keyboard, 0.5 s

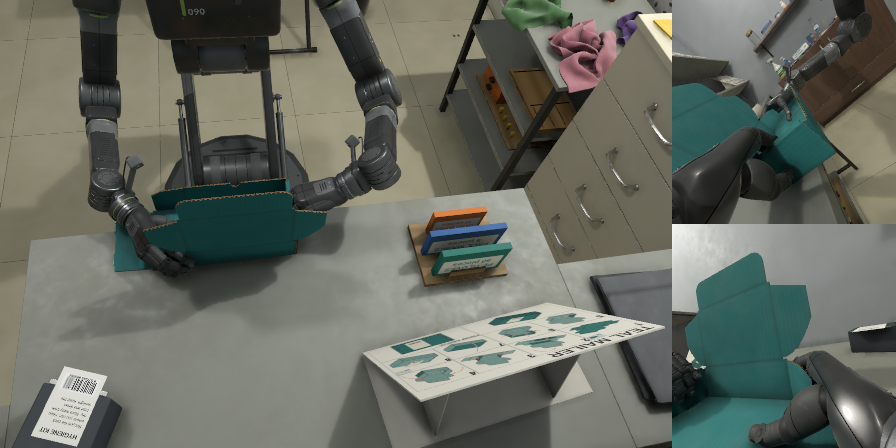R -214 976 508, 88 45 -15, 8 -47 -88, 86, tips 31 -1 124, 20 102 125, 4 97 125, -12 93 122, -28 98 106. L 0 969 588, -33 92 -20, 91 37 18, 5, tips 17 -47 122, 24 -66 125, 4 -67 123, -14 -70 125, -28 -93 108. Base. Camera 1800, 8 86 51, 100 -9 0

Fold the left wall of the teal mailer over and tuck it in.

R> z9 L> a1 f1 s2 k7 q3 l4 z2 thumb -3 26 13 index -2 -5 2 middle 0 -16 9 ring 2 6 -4 little 0 9 1
